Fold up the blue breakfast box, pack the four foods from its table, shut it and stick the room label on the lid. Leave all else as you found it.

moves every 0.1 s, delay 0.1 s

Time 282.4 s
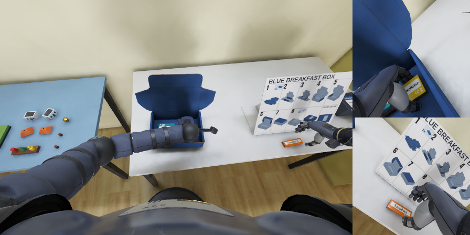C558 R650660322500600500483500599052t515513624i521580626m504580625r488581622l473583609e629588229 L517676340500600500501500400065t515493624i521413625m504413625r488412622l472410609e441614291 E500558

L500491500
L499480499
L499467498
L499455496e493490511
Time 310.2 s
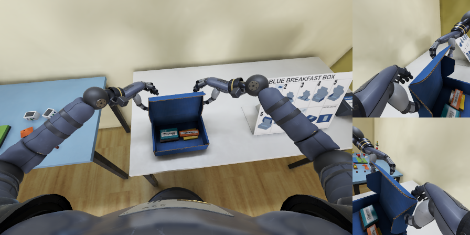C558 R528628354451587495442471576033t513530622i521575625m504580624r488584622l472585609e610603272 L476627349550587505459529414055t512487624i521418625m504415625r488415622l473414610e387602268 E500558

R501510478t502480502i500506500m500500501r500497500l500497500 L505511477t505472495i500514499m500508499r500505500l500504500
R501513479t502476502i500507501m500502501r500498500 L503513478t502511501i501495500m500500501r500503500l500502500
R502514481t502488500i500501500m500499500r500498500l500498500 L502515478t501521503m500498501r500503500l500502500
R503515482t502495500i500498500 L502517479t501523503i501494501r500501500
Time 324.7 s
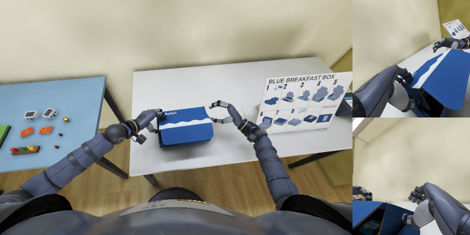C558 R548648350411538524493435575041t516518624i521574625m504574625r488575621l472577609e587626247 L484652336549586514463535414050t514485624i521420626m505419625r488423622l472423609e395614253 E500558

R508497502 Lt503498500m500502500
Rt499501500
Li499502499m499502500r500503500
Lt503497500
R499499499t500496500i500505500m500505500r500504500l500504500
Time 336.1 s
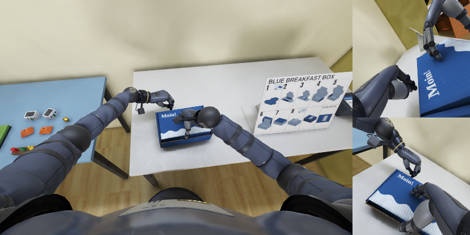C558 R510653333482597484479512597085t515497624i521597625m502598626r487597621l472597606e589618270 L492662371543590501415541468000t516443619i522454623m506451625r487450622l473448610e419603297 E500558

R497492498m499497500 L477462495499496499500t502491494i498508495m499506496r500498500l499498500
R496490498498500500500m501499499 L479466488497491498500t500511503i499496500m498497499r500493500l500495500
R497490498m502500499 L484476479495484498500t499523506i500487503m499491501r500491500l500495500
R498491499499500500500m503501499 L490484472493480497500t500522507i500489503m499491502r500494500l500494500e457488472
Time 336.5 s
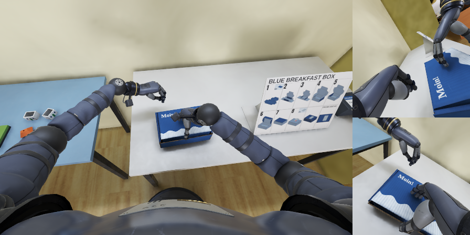C558 R509649332482597481479516597084t515497624i521597625m501596626r487597621l472597606e588618272 L482647368544590503419541458000t515443617i522453622m504449624r487445622l473444609e401599289 E500558

R498492499499500500500m502501500 L495489472493480496500t501527507i500484503m500487502r500492500l499491500e462484476
R498492499 L497492474494481496500t501521508i501489503m500494502r501500500l500498500
R498493499499500500500 L498493476495483496500t501529508i500482503m500486502r500493500l500492500e477486484
R498494499 L499493479495486496500t501531509i500481504m500485503r500493500l500492500e486499479
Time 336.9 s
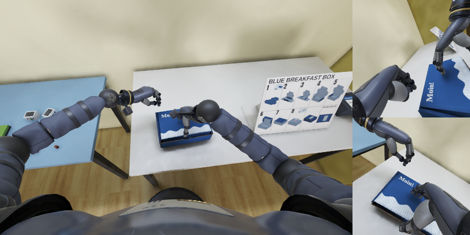C558 R508646331482596480480517596085t515497624i521597625m504597625r487597621l472597606e587618274 L479642356546588509438539432000t514444616i521452621m504446623r488439622l472437610e386592280 E500558

R498495499 L500494479495487496500t501531508i500481504e495516472
R498495499499500499500 L500497476495485497500t501530509i501482505m500489503r500499500l500499500e502529461
R499495499 L500501469494483497500t501538510i502473506m500487503r500492500l500492500e508536451
R499497499 L502505469496486498500t503521505i500485503r500498500l500498500e510531455
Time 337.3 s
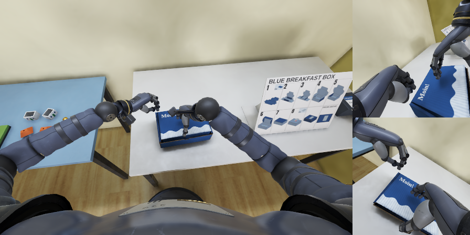C558 R508643331483596478480518596085t515497624i521597625m504597625r487597621l472597606e586617275 L479640346548587512456536418013t513464622i522439624m504434625r487432622l472430610e387603263 E500558

L504509476498493499500t501514500i499489500m500489500r500492500l501492499e509519470
L505509486t500509500i499492500m500489500r500493500l501493499e506509485
Lt500508500r500493500e502503495
L501502500l500497500
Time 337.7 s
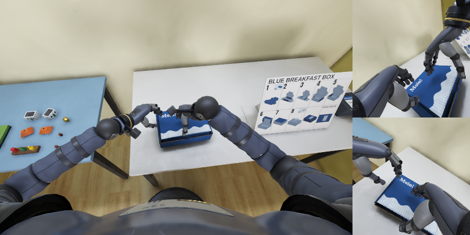C558 R507643331483596478480518596085t515497624i521597625m504597625r487597621l472597606e585618276 L481643337549586515465534413046t515484624i521422625m504422625r487422622l473420609e389608255 E500558

hold
L500500499
hold
hold
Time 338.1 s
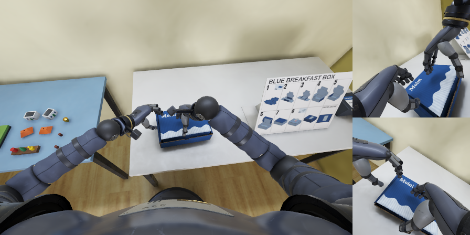C558 R507643331483596478480518596085t515497624i521597625m504597625r487597621l472597606e585617276 L481643337549586514465534413050t515486624i521421625m504420625r487420622l473418609e389608255 E500558

R501499500
hold
hold
hold
R500503500502500501500 L501502512502507502500t500498500i500501500r500504500l500504500
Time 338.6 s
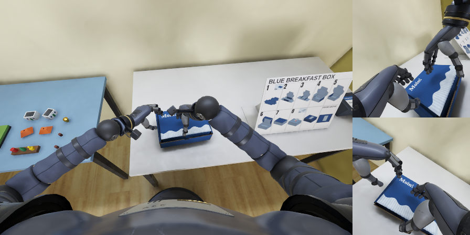C558 R508643330483596478480518596085t515497624i521597625m504597625r487597621l472597606e586617276 L481643337549586514465534413050t515486624i521421625m504420625r487420622l473418609e389608255 E500558

R500506500505500501500 L502503523505514503500t501489499i499505499m500502500r500506500l500506500
R500507501505500501500 L500502526505514502500t500496500i500503500m500503500r500503500l500503500
R500505500504500501500 L500502522503512502500t500496500i500505500m500510500r500505500l500506500e494473538
R500504499504500501500 L500502519503512502500t500498500i500504500m500505500r500505500e499476534
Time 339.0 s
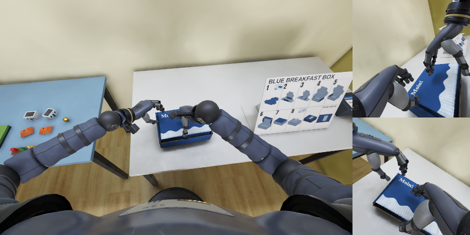C558 R508645331482597484480512597085t515497624i521597625m504597625r487597621l472597606e587618272 L481645345548587511449538422041t515479624i521424625m504423625r487425622l473423609e386597272 E500558

R500505499505500501500 L500501519504512502500t500492500i500509500m500508500r500510500l500509500e502479530
R500505499505500501500 L499501522504511502500t500491500i500510500r500505500l500505500e507488524
R500505500504500501500 L500502522504512502500t500497500i500504500m500505500r500506500l500505500e514504515
R500506500504500501500 L501502522504513502500t500497500i500504500m500506500r500504500l500504500e519514511
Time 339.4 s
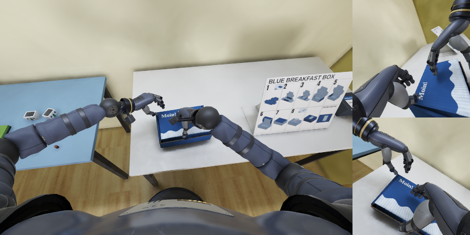C558 R507647331481598491479505598085t515497624i521597625m504597625r487597621l472597606e589619269 L481646354547588507435539435023t515472624i521435625m504432625r487433622l472432609e389593283 E500558

R500507499506500501500 L502503525505515503500t500492500i500505500m500510500r500506500l500505500
R500507499507500501500 L503504532506519504500t500494500m500505500r500506500l500505500
R501509499508500502500 L508511531506519503500i500505500m500505500r500506500l500505500
R501510500508500502500 L515522523505515502500t500497500i500505500m500505500r500506500l500505500
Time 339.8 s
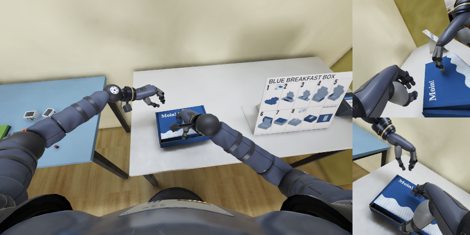C558 R507650331479598500479496598085t515497624i521597625m504597625r487597621l472597606e591620264 L483647367544590502420541457011t515466624i521440625m504440625r487441622l472438609e405599293 E500558

R501510499507500501500 L519532512503508502500i500505500r500506500l500505500
R500509499507500501500t500501500i500499500r500499500l500499500 L521534504502503501500t500496500i500505500m500505500r500506500l500505500
R499508500m500498500 L520534497t499496500i500505500m500505500l500505500
R499506501t500502500i500498500m500499500r500498500l500501499 L518530494t499496500i500505500
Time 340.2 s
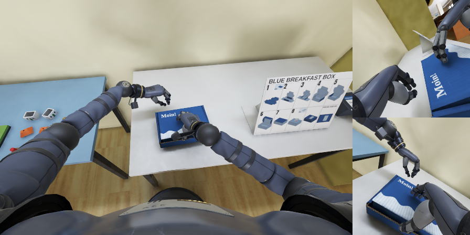C558 R507654331477597510479485597084t515498624i521596625m504597625r487597621l473596606e591622259 L491661371543590500415541468001t516462624i521446626m504446626r487448622l472444609e421604297 E500558

R499504502499500500500t500504501i500497501l500500501 L513521493t500496500
R500503502498500500500t500502500i500498500m500499500r500498500l500497502 L507509492t501496499i500504499m501502499e499503496
R500502502t500504500i500498500r500497500l500497502 L502501494t502485494i499509496m501505498e493499497
R499500502t500515501i500492501m500496500r500495500l500496502 Lt504472486i498517492m501508496
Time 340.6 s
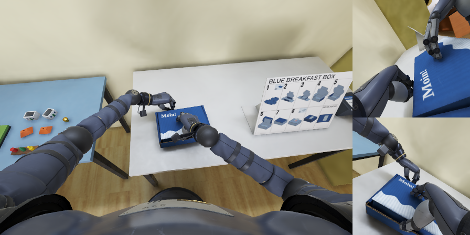C558 R507656332477597509479486597078t515501625i521593626m504595625r487594621l472595607e591622259 L496668367543590501415541468000t515459624i521449626m504450625r487449622l472447609e423606296 E500558

R499499502t500503500i500497500m500495500 Lt506462477i497523488m501511494
R500500503501500500500t500498500m500495500 L500500500
R500500503t500513500i500496500r500497500l500498501 Lt506469482i498521489m501508495
Rt501531497i500487500m500495500 Lt507470481i497522488
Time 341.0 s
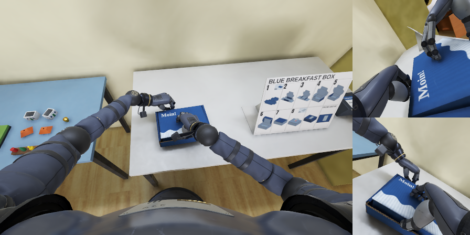C558 R507656333477597510479486597071t515503625i521588626m504590625r487589621l473591608e590622260 L496668367543590501415541468000t513451621i522449626m502453624r487449622l472447609e423606296 E500558

R500498502498500500500t502537495i499485500m500493500 Lt507471482
R500496504495500499500t501529497i500492500m500494500e500495513 Lt507469480i497523488m503508495
R500493507492500498500t501522497i500496499m500491499r500495500l500494500 Lt505477488i498518492m502506497
R499491509489500498500t500515498i500499499m500493499 Lt506473484i497521490m501508496
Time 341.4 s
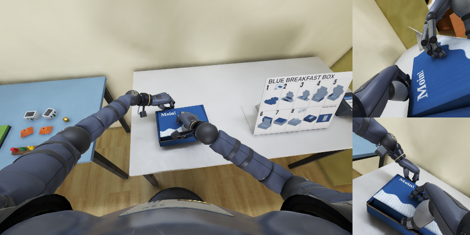C558 R507655333478597505479490597060t516510625i521578626m504591625r487588621l473590609e590620265 L495668368543590502415541467000t514451621i522448626m505451624r487449622l472447609e423606296 E500558

R499490510487500498500t500511499i500502500m500495500 Lt506471482i497523489m500509495
R499491509487500497500t500508499i500505500 Lt505481490i499517492m502505497
R499491508487500497500t500508500i500505500m500499501l500501500 Lt504483491i498516493
R499490508487501498500t500506500i500504500m500499501r500500501l500502501 Lt505477487i499519491m501507496
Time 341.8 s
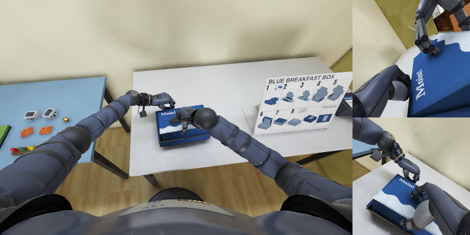C558 R506650336481598489479507597063t515506624i521581625m504587625r487584621l473584609e586618274 L496668368543590501415541468000t513451621i518446626m504451624r487449622l472447609e423606296 E500558

R500490505489500498500t500497500i500510500m500505500r500507500l500506500 Lt507471482i502525488m501509495
R501491498492500499500t500499500i500506500m500502500r500504500l501502500 Lt507468479i500527486m501510494
R501491493496500499500t500494500i500510500m499508500r500510500l500508497 Li498526487
R501492490498500500500t499497500i500503500m500501500r500503500l499504499
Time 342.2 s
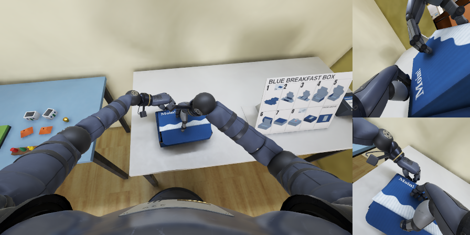C558 R507646335483595475479521596072t515503624i521589626m504590625r487589621l473589609e584616279 L496668367543590501415541468000t515450621i522447626m506451624r487449622l472447609e423606296 E500558

R502494490t500494500i500506500m500506500r500507500l499507497
R502496492499500500500t500497500
R501498495 Lt506469480i497525487
Rl501500500 Lt506470480
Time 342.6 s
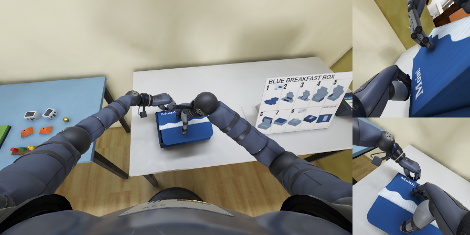C558 R507643332483595474480522595085t515497624i521597626m504596625r487597622l472597606e585616278 L496668367543590501415541468000t515450621i522448626m506451624r487449622l472447609e423606296 E500558

Lt505470481i497524488
Rl500499501
Rl499500500 Lm499509495
Rl499501500
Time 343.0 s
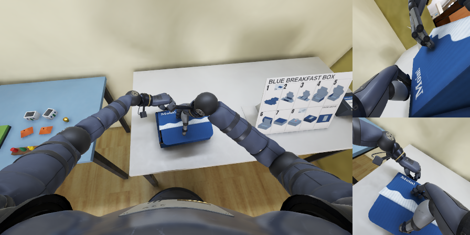C558 R507643332483595474479523595085t515497624i521597626m504597625r487597622l472597606e585616278 L496668367543590501415541468000t515450621i522448626m505451624r487449622l472447609e423606296 E500558

Lt505473483i497522489
Lt505479488i497519491m501507496
Lt505481489i498518492m502506497
Lt505480489
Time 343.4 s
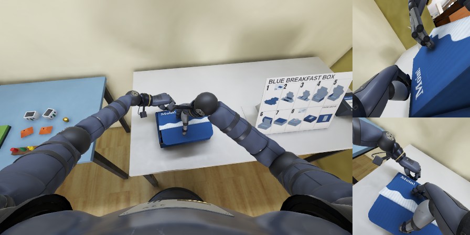C558 R507643332483595474479523595085t515497624i521597626m504597625r487597622l472597606e585616278 L496668367543590501415541468000t514449621i523449626m503452624r487449622l472447609e423606296 E500558

Lt505477487i497520491m502507496
Lt506474484i499523489m501508495
hold
Lt505473483i497523488m500509495
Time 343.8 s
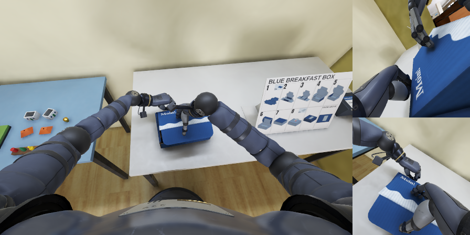C558 R507643332483595474479523595085t515497624i521597626m504597625r487597622l472597606e585616278 L496668367543590501415541468000t515449621i523449626m505451624r487449622l472447609e423606296 E500558

Lt506470480i496524487m500510494
L498497501i496523488
L491489508500499500500
L483478512t506473482i497522489m501510495
L475468507500499501500t506474483i497521489m501509495
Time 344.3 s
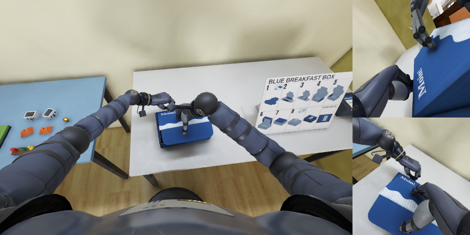C558 R507643332483595474479523595085t515497624i521597626m504597625r487597622l472597606e585616278 L493665369543590501415541467000t514448620i522449625m503451624r487449622l472447609e420604297 E500558

R500499500 L470464498499498501500t506476485i497520490m502509496
R500497501498500499500 L466471485498496503500t505485492i498513494m503505498r500498500l500499500
R499496502497500499500 L464482474497494505500t503502500i499502498m502499499r500496500l500496500
R499496503496500499500 L464492468497492505500t502515504i500493500m500492500r500493500l500493500e450482472
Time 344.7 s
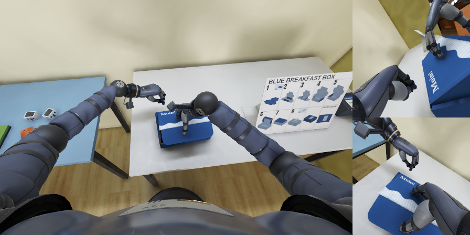C558 R507642332484595472480524595085t515497624i521597626m504597625r487597622l472597606e584616280 L479652366539592502415537462000t513448620i520448626m504450625r487448622l472446609e400598290 E500558

R499496504496499499500 L465497464496491506500i501497500m500494501r500496500l500496500
R499496504496499499500 L469499461496490507500t501517505i500495500m500491502r500494500l500495500
R499496503496500499500 L476501458497490507500i500496499m500493501l500496500
R500496503496500500500 L488502455497490506500t500509501i500494500m500493500r500494500l500494500
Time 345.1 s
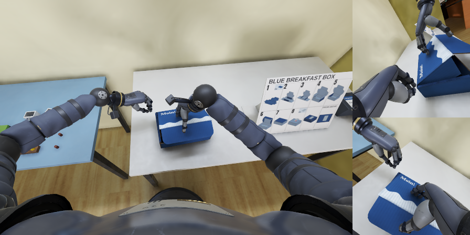C558 R507640333485593466479531593085t515497624i521597626m504597625r487597622l472597606e582614283 L464650350529596503418526448006t515463624i521442626m504442625r487441622l472439609e381587277 E500558

R500496503497500500500 L498503455497491505500t500502500i500499500m500499500r500499500l500499500
R500497503497500499500 L505504457498492505500t500507499i500493500m500494500r500494500l501494500
R500497503497500499500 L508504459499492505500t500506500e494510472
R499497503497500500500 L509504458499492505500t500505500r500495500l500495500e498518468
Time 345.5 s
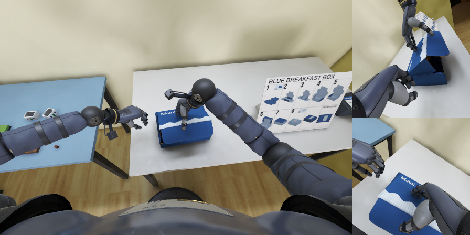C558 R507639335486591461480536591085t515497624i521597626m504597625r487597622l472597606e580613286 L463652331521598503424518437019t515470624i521436625m504436625r487436622l472434609e375585266 E500558

L510505454499491505500t500505500i500495500m500494500r500494500l500494500
L513506453500490506500t500506500i500495500m500494500r500494500l500494500
L519507454500490506500t500508500i500493500m500492500r500493500l500492500
L527508460499489506500t500505500m500496500l500496500
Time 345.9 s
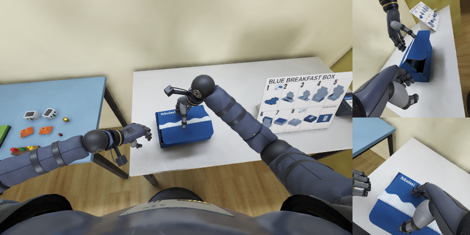C558 R507638335486590459480538590085t515497624i521597626m504597625r487597622l472597606e580613287 L468654310512599505433512427033t515477624i521429625m504429625r487428622l473426609e377595252 E500558

L537509470499489506500t500509500i500491500m500491500r500491500l500493500
L544510479500489505500t500505500i500495500m500495500r500495500l500495500
L547510484500489505500t500511500i500489500m500489500r500489500l501492500
L544509488500490504500t500504500i500496500m500496500r500496500l500496500
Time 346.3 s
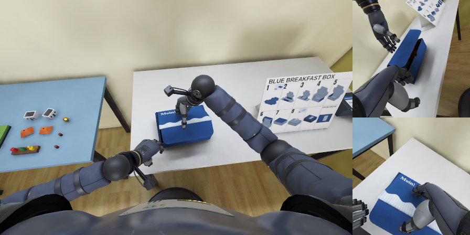C558 R507638335486590459480538590085t515497624i521597626m504597625r487597622l472597606e579613287 L487659297503600505448506415054t515487624i521419625m504419625r487418622l473416609e397617244 E500558

L533507492500493503500t500509500i500492500m500492500r500492500l500492499e542525496
L520504495500496502500
L508502499
hold
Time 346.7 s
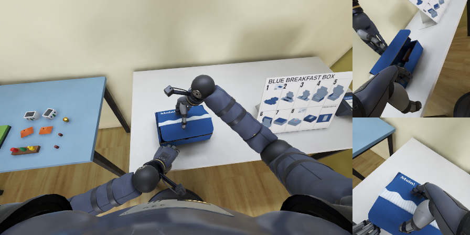C558 R506638335486590459479537590085t515497624i521597626m504597625r487597622l472597606e579613287 L496661294499600505454504411069t515495625i521411625m504411625r487411622l472409608e410624242 E500558

L500500500
hold
Lt503499500i500498500
Lt525485500i501485497m500492501r500498500
